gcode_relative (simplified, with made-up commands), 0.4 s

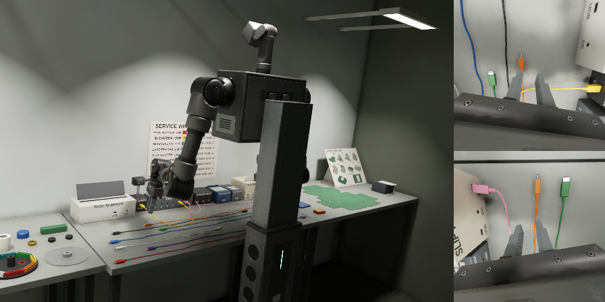R 373 -440 833, 4 -18 -98, -98 -20 0, 24. L 395 286 832, 5 17 -98, 97 -24 0, 24. Base. Camera -1086 1131 1436, 75 -64 -17, -64 -76 10

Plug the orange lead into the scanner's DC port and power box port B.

T1 G91 G1 X-13.0 Y-54.4 Z-14.8 A0.5 B-0.2 C-11.6 S23.9
T2 G91 G1 X-12.8 Y4.5 Z-13.8 A-0.4 B0.4 C11.2 S23.9
